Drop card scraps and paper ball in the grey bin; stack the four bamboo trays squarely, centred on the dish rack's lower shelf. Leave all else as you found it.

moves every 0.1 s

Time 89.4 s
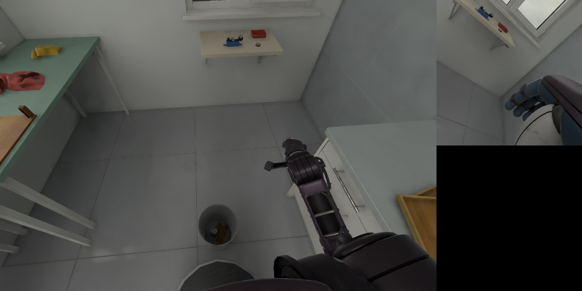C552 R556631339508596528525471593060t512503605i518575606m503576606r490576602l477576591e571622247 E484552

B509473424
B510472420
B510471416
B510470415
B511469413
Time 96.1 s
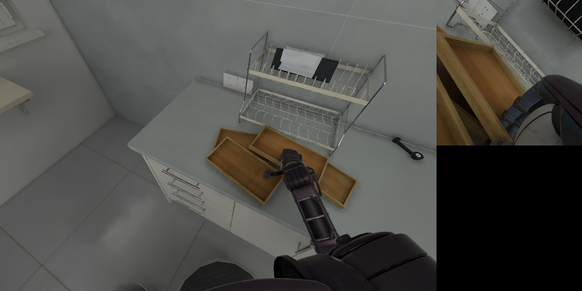C552 R559648342509596528525471592009t513522604i518544606m503544606r489542602l477544592e567623244 E484552

Rt502525491i499489494m501493496l500497500
Rt503530487i499484492m501492496
Rt502527488i499483492m500495497
R499501501500500499500t502526488i499481491m500494497r500499500l500499500
Ri500481491m500493497l500499500
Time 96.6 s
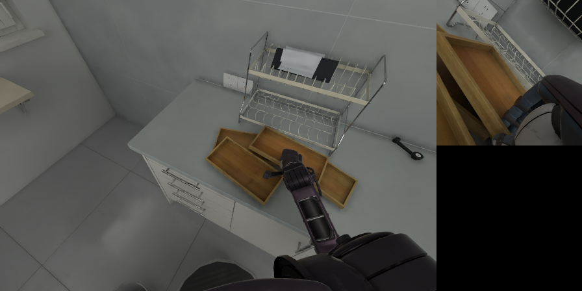C552 R559648342509596528525471592002t514529603i516545605m504541604r489539602l477541592e567623244 E484552

R497499496t502526488i500480491
R493497489500498500500
R489494482500497500500
R488490479500496500500
R489483481501497498500
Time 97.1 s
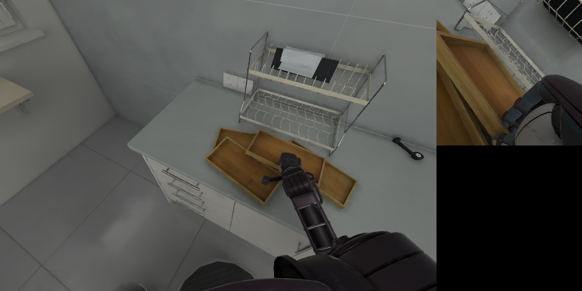C552 R556646336509596528522471593001t513529603i517544606m504541605r489539602l477540592e567623238 E484552

R493473488503500495500i499480490m501492496r501495498e502498495
R495467495504502493500
R497467499504503493500
R498475500502502495500i498481490m498490494
hold
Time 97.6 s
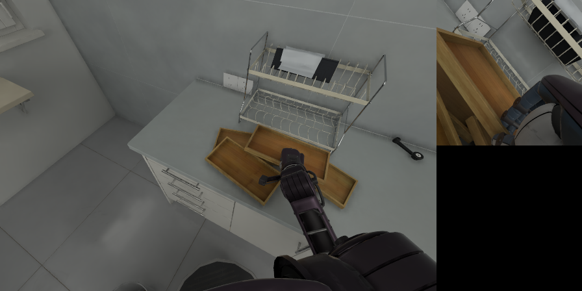C552 R554633333517593532521465591002t514528604i518544606m506541605r489538603l477540592e567623239 E484552

R499495500
R499499500t501527488m500492496r502495497
hold
R499499502501500499500
R498499510m502494496
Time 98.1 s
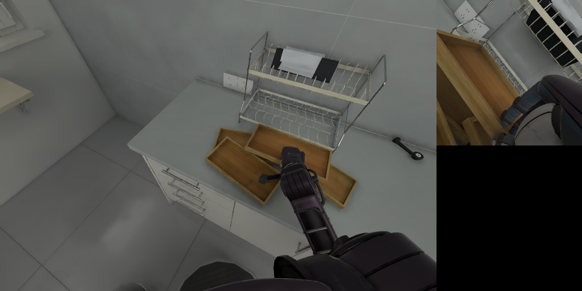C552 R554632333518593532521465591001t514528604i518544606m502540605r489538602l477540592e567623240 E484552

R497500521502500498500
R497501533502500497500
R498501542502501496500
R503502546
R507502546501500498500
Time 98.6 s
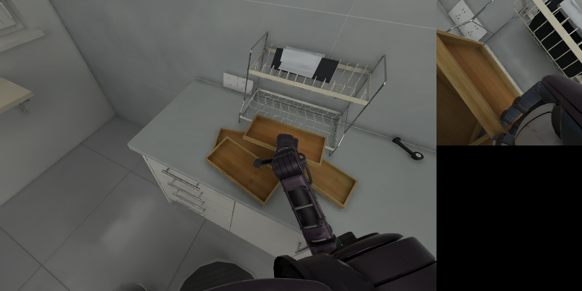C552 R555633349522592533520462590001t514528604i518543606m502540605r490538602l477540592e564624254 E484552

R513502544e506491535
R518502542
R521503540501500500500
R521504540
R521503541
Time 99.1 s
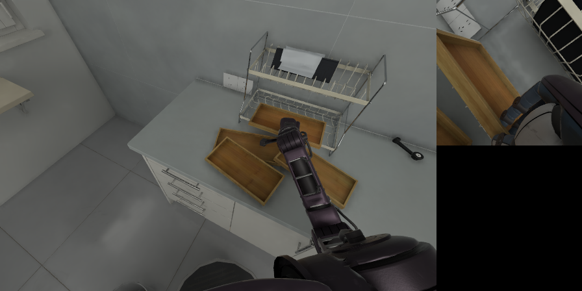C552 R563635370523591533520462590001t514528604i518543606m502540605r489538602l477540592e566620270 E484552

R521503540t500527487m502493496r501494497
R521503539
R520503537
R517502531
R513500523
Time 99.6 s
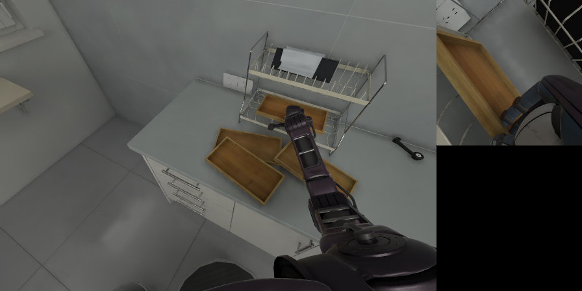C552 R573637388523591533520462590001t513528604i518543606m502540605r488538602l477540592e565612285 E484552

R507499512
R502498504
hold
Rt500527488r503494496
hold
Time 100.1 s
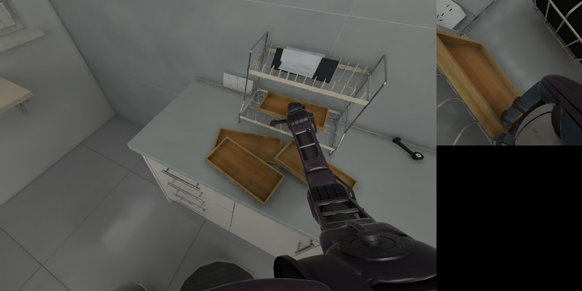C552 R575637392523591534520462590001t513528604i518543605m502540605r488538602l477540592e565610288 E484552

hold
hold
hold
R499498498
hold
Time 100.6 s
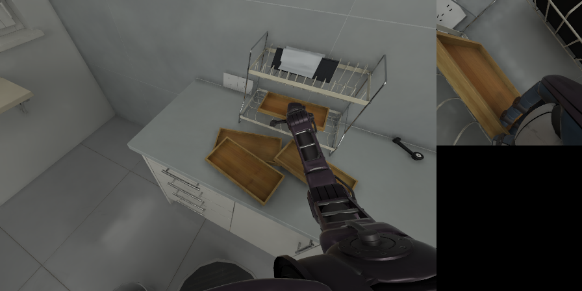C552 R575637392523591534520462590001t513528604i518543605m502540605r489538602l477540592e565610288 E484552

hold
hold
hold
R499503499500500501500
R499508499500501502500
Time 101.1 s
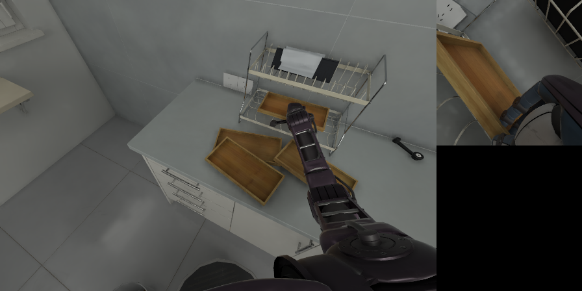C552 R575638392522592533520462590001t513528604i518543605m502540605r489538602l477540592e565610288 E484552

R499511499500501502500
R500511500500501502500t499527488i497481490
R500510499
R499508499
hold
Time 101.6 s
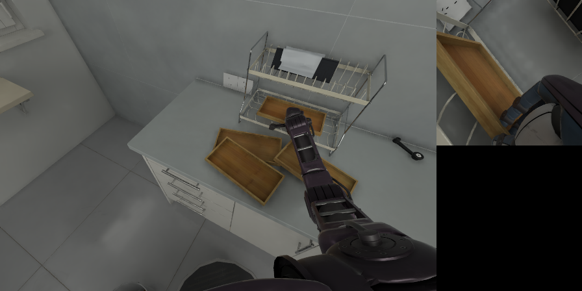C552 R575644392520592533522463590001t513528604i518543605m502540605r489538602l477540592e563611289 E484552

R499500499
hold
hold
hold
R500500499500500500500t499514495i498490496m501496498r501497498
Rt500499500i500499500m500499500r500499500
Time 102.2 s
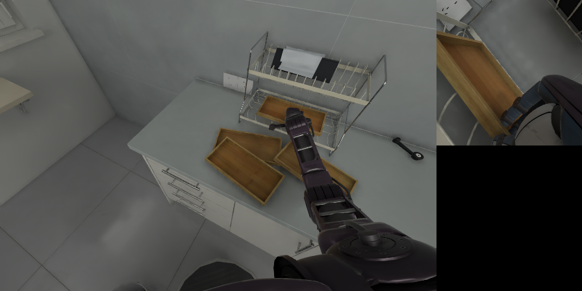C552 R575644392520592533522463590002t513527604i517544606m502541605r489539602l477540592e563611289 E484552

Rt500498500i501502500m500502500r500502500l500502500
Rt500496500i501506501m500505500r500503500l500504500
Rt500491500i500511499m499515499r500514499l500512500
Rt499489500i500515500m500515500r499518500l500517500
Rt500494501i500509499m501511500r500514500l500513500
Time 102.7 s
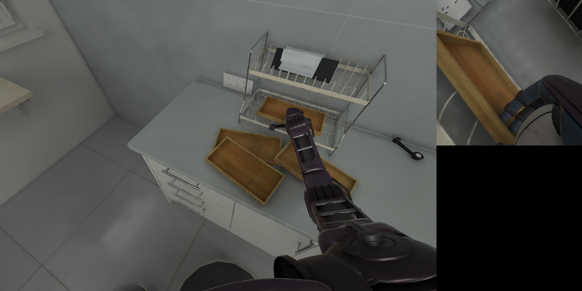C552 R576644392520592533522463590026t513517604i518557606m501555605r488553602l477554592e563611289 E484552

Rt500502500m502505500r501508500
Ri499499499l500504500
Rt500504500i499499500
R498493498
R496482494
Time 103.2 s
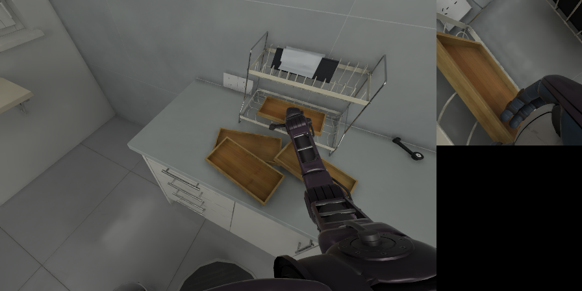C552 R575643391520592533522463590024t513521604i517558605m503558605r489558602l477559592e563611288 E484552

R491477484
R484480470
R478486459
R474489452
R468491454e499516467
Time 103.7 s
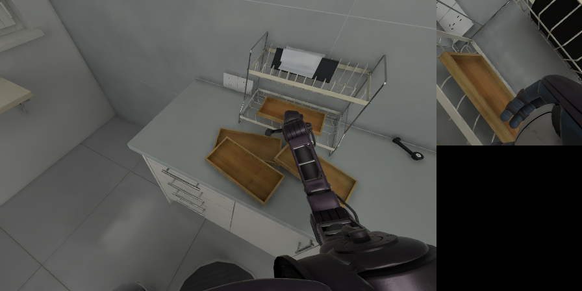C552 R566635375520592533522463590024t513521604i517558605m503558605r489558602l477560592e566617277 E484552

R460494461
R452498474500501501500
R445502487500503501500
R441504498500503501500
R440504503501503501500
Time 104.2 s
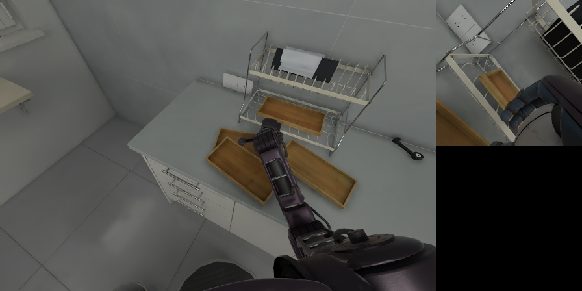C552 R542635367520592533525463589024t513521604i517558605m503558605r489558602l477560592e553624271 E484552

R441505503501503501500
R442505502501503501500e458502509
R442504503501502501500
R443504503501502501500
R442504503501503501500
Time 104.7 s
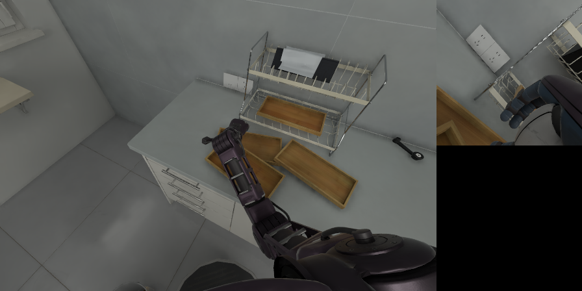C552 R515637369520592534530462587024t513521604i517558605m503558605r489558602l477560592e532624276 E484552

R443504502501503501500e465491512
R450503502501502501500e479489516
R462503502501501501500e490489517
R476502501501501501500e494492512
R489501500e498496506
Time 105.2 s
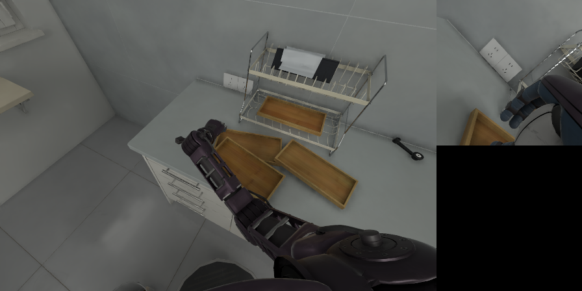C552 R496638371520592535534460585024t513521604i517558605m503558605r489558602l477560592e522620282 E484552

hold
R499499499
hold
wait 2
B499500500
B492502498
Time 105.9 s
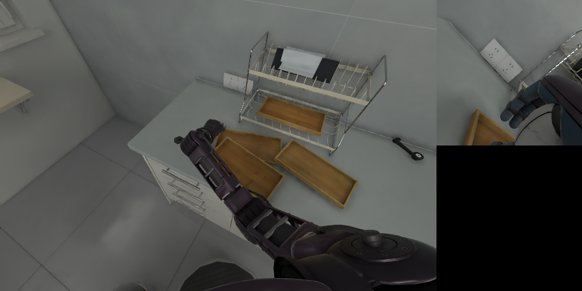C552 R495638371520592535534461586024t513521604i517558605m503558605r489558602l477560592e522619283 E484552

B479505493
B464508488
B452511485
B444514483
B439515481
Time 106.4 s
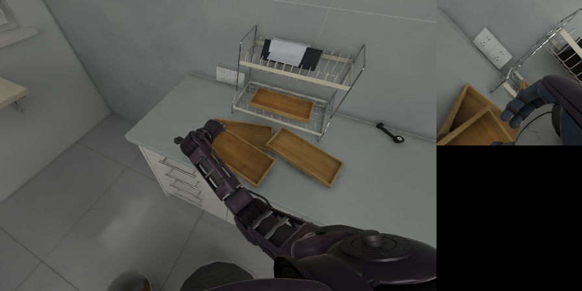C552 R495638370519592535534461586024t513521604i517558605m503558605r489558602l477560592e521620282 E484552

B440514481
B447512484
B457510487
B469507491
B484504495
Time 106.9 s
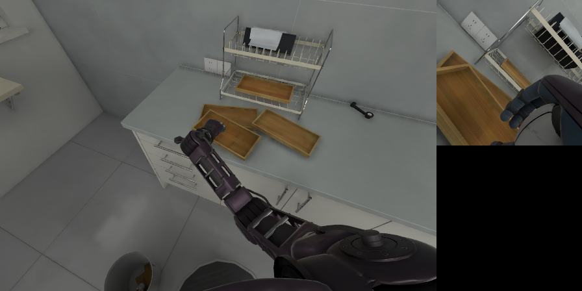C552 R495638371520592535534460585024t513521604i517558605m503558605r489558602l477560592e521620284 E484552

hold
hold
hold
hold
hold
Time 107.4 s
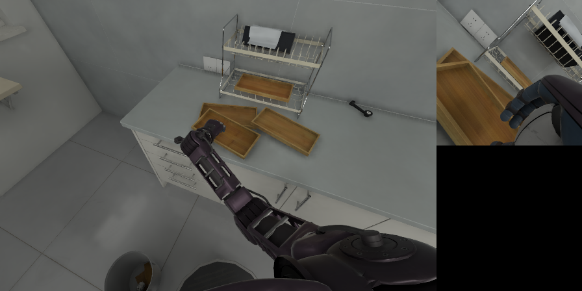C552 R496638371520592535534461586024t513521604i517558605m503558605r489558602l477560592e522619282 E484552

R501509501
R503520506
R505529508
R506528508
R505524506
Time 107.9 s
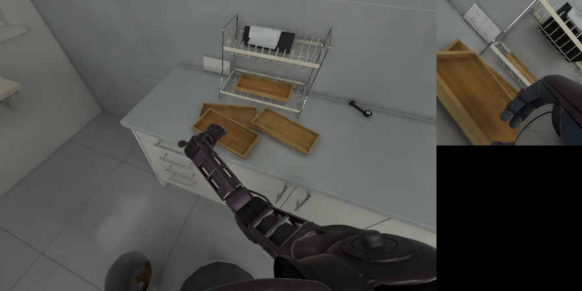C552 R497648373520592534534461586024t513521604i517558605m503558605r489558602l477560592e522619283 E484552

R503518505
R502514504
R501512503
hold
R500503500
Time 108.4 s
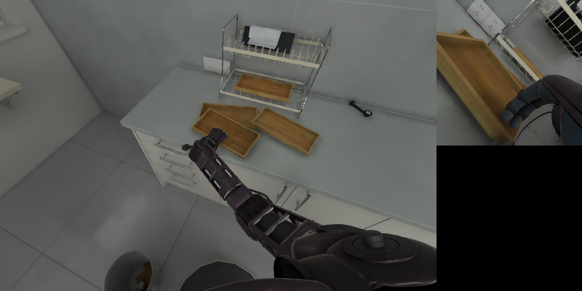C552 R499655376520592535534461586024t513521604i517558605m503558605r489558602l477560592e522618284 E484552

hold
hold
hold
Rt500505500i500495500m500496500r500496500l500495500
hold
Rt500505500i500494500m500496500r500496500l500495500
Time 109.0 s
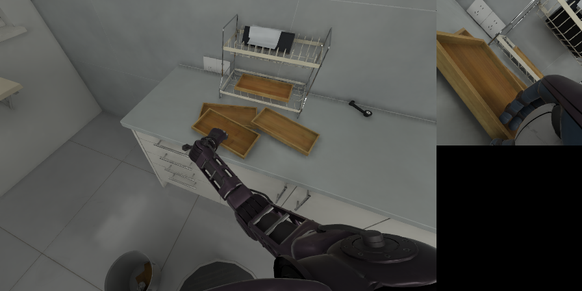C552 R499655376520592535534461586016t513525604i517553605m503555605r489555602l477555592e522618285 E484552

Rt500504500i500494500m500496500r500496500l500494500
Rt500504500i500494500m500496500r500496500l500494500
Rt500499500i500494500m500496500r500496500l500494500
Rt500499500i500494500m500495501r500496500l500494500
Ri500494500r500496500l500494500
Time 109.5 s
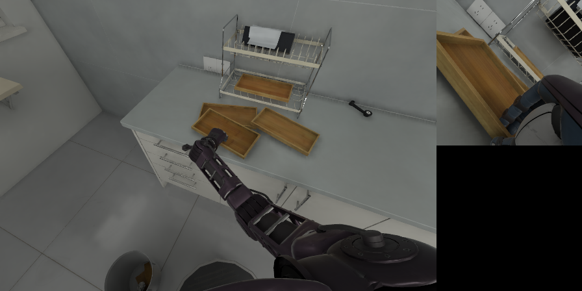C552 R499655376520592535534461586009t513526605i518546606m503549606r489549602l476547592e522618285 E484552

Ri500498499m500495500r500496500
Rt500502500i500498499m500496500r500494500
Rt501514496i499492497m500497498r500492500l501496500
Rt502526490i499487494m501495497r500493500
Rt504533484i499482491m501494495
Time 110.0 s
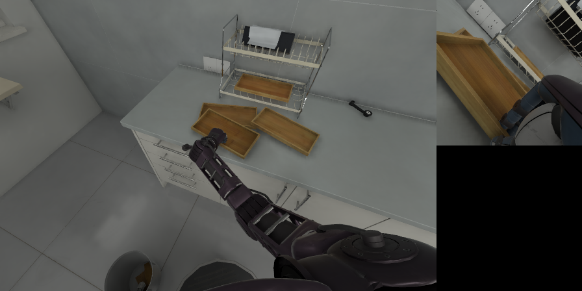C552 R499655376520592534534461586003t513527605i518543606m504542604r489540602l477541592e522618285 E484552

Rt503531485m501495497
Rt503531485i498482491m500495498r501496498
Rt503529486i499481491m500493497r502494497
R499493499
R499484499500500499500
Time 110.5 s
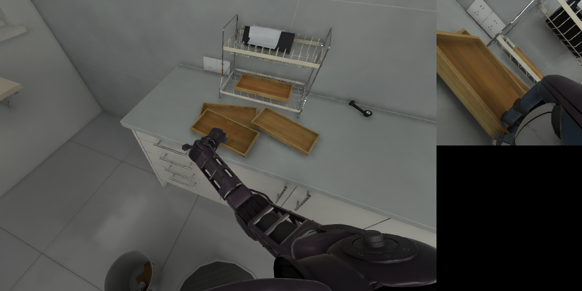C552 R499654376519592534534461586002t513529604i518544606m504542604r490540603l477540592e522618284 E484552

R499472499498499499500
R499463500497498498500
R499460500497498498500
R499465499498499498500
R499476499499499498500
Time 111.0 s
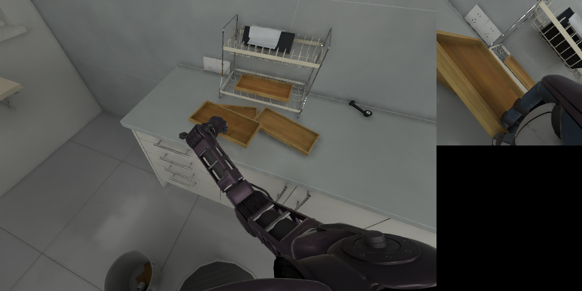C552 R499638376521593531531464588002t514529604i518544606m504542604r490540602l477540592e522617286 E484552

R499487499
hold
hold
hold
R495498491500497500500e506504496
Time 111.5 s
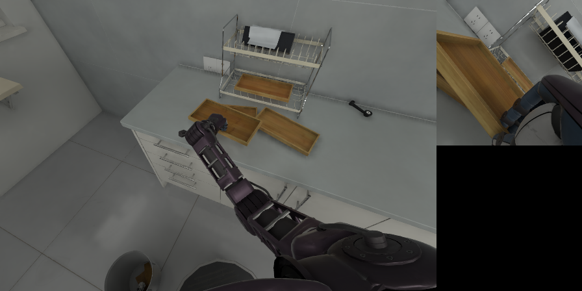C552 R499637376522593530530464588002t514529604i518544606m504542604r490540602l477540592e522617287 E484552

R491498483500493500500
R485497471500488500500
R481495464500484500500
R477495457500481500500
R476495455499480500500
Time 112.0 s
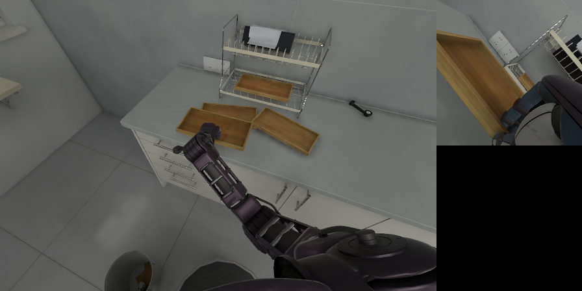C552 R490635360513593534508465593002t514529604i518544606m504542604r490540602l477540592e527623278 E484552

R475496453499479500500
R475495454499479500500
R474495454499479500500e515507482
R474495454499479500500
R475495454499479500500
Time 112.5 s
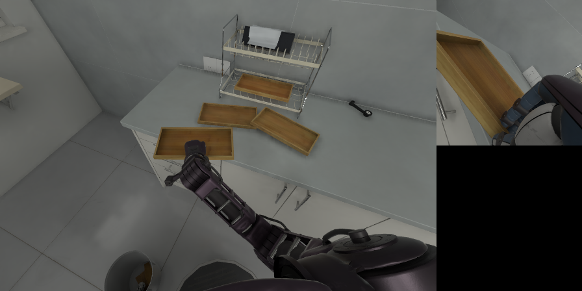C552 R478633339502594534476467591002t514529604i518544606m504542604r490540602l477540592e533627268 E484552

R475496454499479500500
R476496457499480500500t501529487m500493496
R478496461499482500500
R482497469499486501500
R487497477500489501500
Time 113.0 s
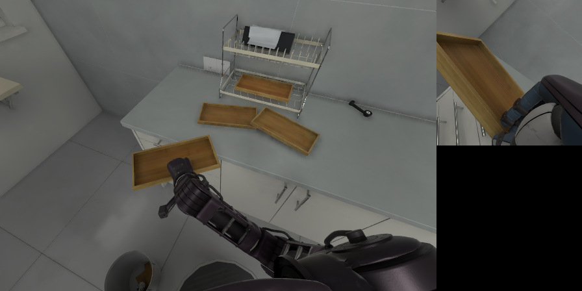C552 R467632321491594532451468581002t513529604i518544606m502542604r490540602l477540592e537629262 E484552

R492499487500494500500
R497499495
hold
hold
hold
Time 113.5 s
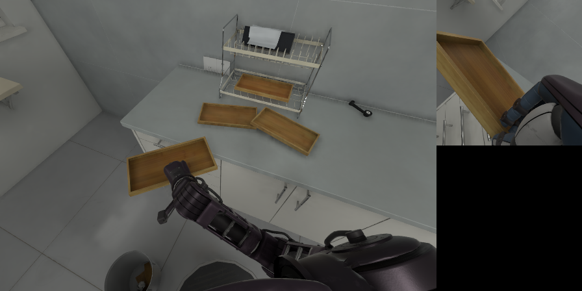C552 R466631318491595531448469579002t513529604i518544606m502542604r490540602l477540592e537629262 E484552

hold
R499500500
Rm502492495
hold
hold
hold
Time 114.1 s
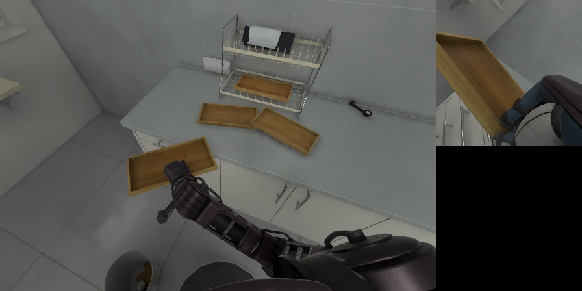C552 R466632319491595531448469579002t513529604i518544606m502542604r490540602l477540592e537629262 E484552

B502501497
B507502489
B514504478
B523507465
Rt500528486 B530509454
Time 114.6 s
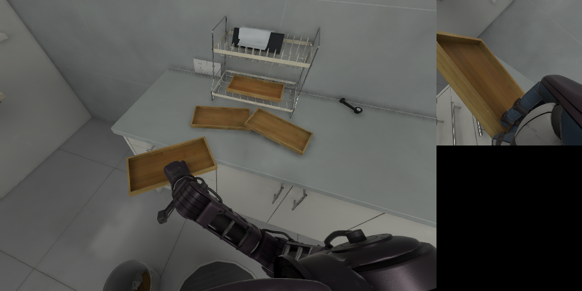C552 R466631319491594531448468579002t513529604i518544606m502542604r490540602l477540592e536629262 E484552

B537511443
B543512434
B548513427
B551513422
B553513419
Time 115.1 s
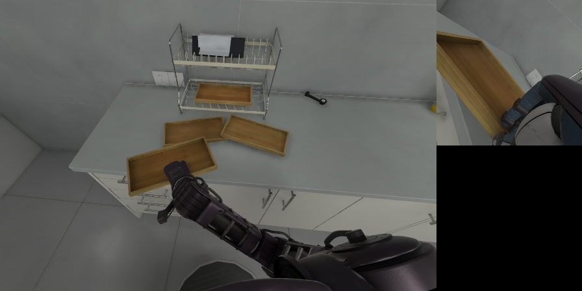C552 R466632319491595531448469579001t513529604i518544606m502542604r490540602l477540592e537629261 E484552

B554514417
B554514416
B553514418
B549513424
B546512430
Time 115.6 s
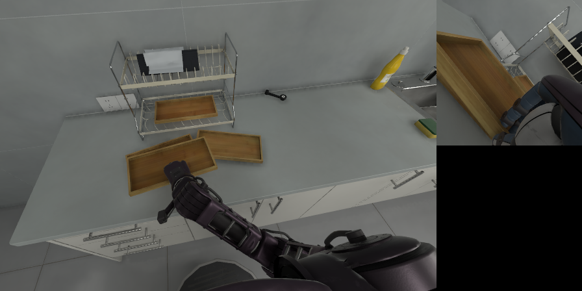C552 R466632319491595531448469579001t513529604i518544606m502542604r490540602l477540592e538629260 E484552

B540511438
B534510448
B527508457
Rt500528487m502491495r501495497 B520506469
B512503482
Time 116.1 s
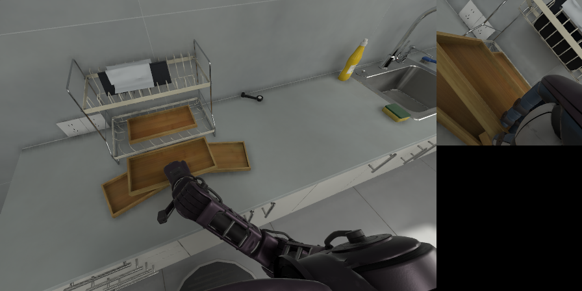C552 R466632318491595531448469579001t513529604i518544606m503542604r490539602l477540592e537629261 E484552

hold
hold
hold
hold
hold
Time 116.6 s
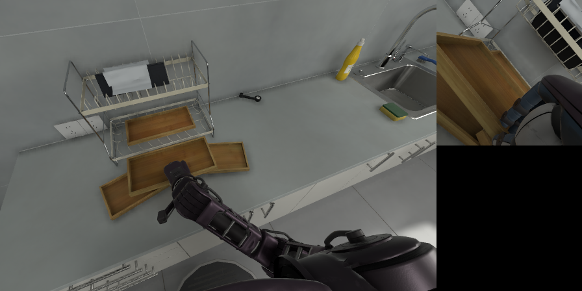C552 R466632319491595531448469579002t513529604i518544606m503542604r490540602l477540592e537629262 E484552

R496500509
R492501518
R487501530
R484501537500499501500
R483501542
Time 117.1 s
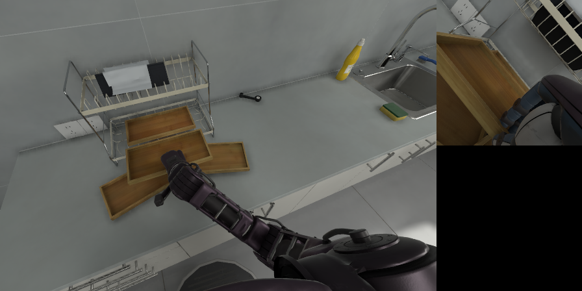C552 R461632331490595531447469579002t513529604i518544606m503542604r490540602l477540592e533627269 E484552

R483502543
R482501543e485485533
R482501543500500501500e490479540
R482501543500499501500e494475544
R483501543e491474540
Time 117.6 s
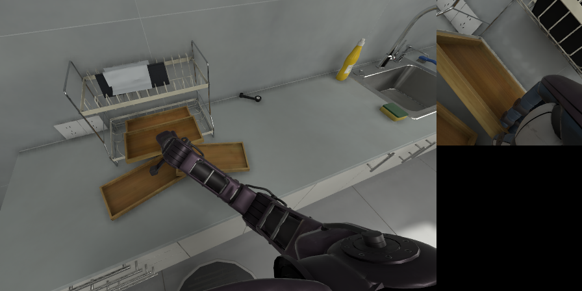C552 R453634352489595530447469579002t513529604i518544606m503542604r490540602l477540592e527618286 E484552

R483501543
R483501542500500501500
R483501541
R484500539500499501500
R486500533
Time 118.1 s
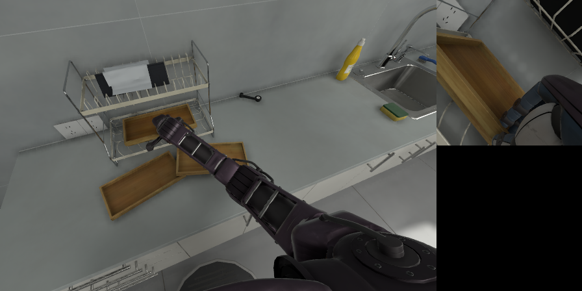C552 R445635372489595528446470579002t513529604i518544606m503542604r490540602l477540592e517606299 E484552

R490500525e483476516
R494499513
hold
hold
hold
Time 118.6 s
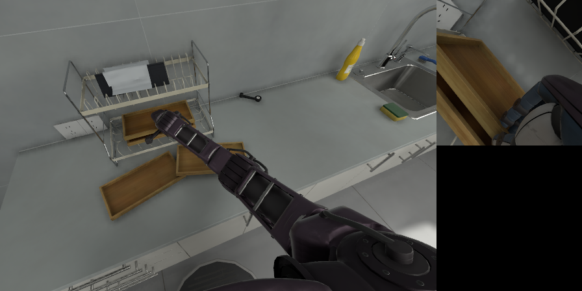C552 R443635377488595529446470579002t513529604i518544606m503542604r490539602l477540592e512600303 E484552

hold
hold
hold
Rt499528487i498482492m501491494r500496497
hold
hold
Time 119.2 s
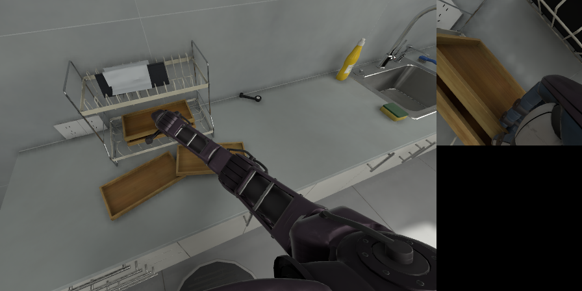C552 R443635377488595529446470579002t513528604i518543606m506542604r490540601l477540592e512600303 E484552

R500503498m498496497r500497498
R501508497500500500500i497484492m497497498e502500501
R501511497e503499502
R501509499t501529487i497484493m500492496e502498503
R500505499m501489494
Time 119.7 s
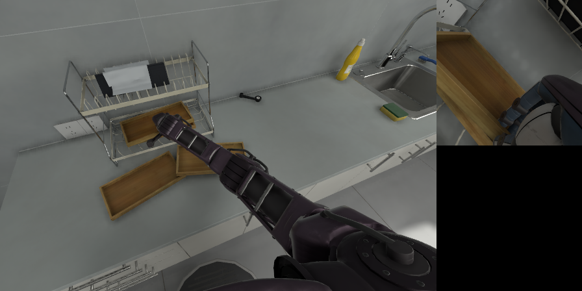C552 R443639377488595528446470579002t512529604i519543606m503543604r488542602l477540592e513600303 E484552

hold
Rm500491495
Rm501491494r502495498
Rt502529486m502490493
R500499499m503488492
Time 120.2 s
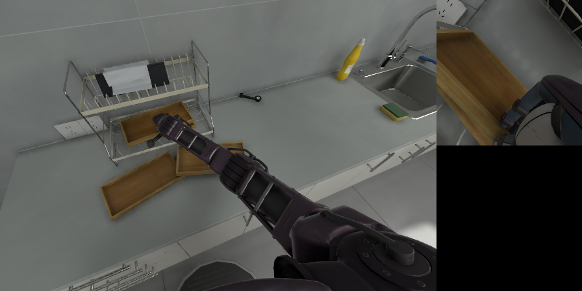C552 R443639377488595528446470579002t511528604i519543606m502542603r489541602l477540592e513599303 E484552

R500496500500501500500
R499494500500502500500m502490494r502494497
R498494500499504500500
R498496499499504500500e497495503
R499497499499505499500e498494504
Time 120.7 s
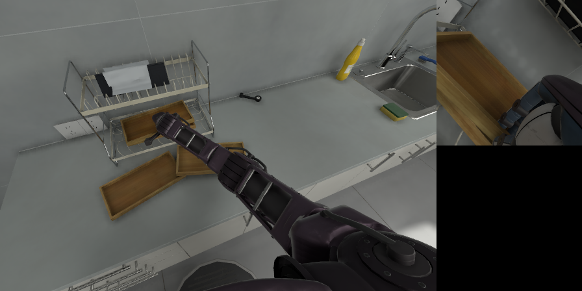C552 R443638377490596527450472582002t512528604i519542606m503542603r490541602l477540592e512598304 E484552

R499498499499504499500
R499499499499505499500t503530486
R499499499499504500500e496495503
R499498500499504500500e497493504
R500500500499503500500e498494504
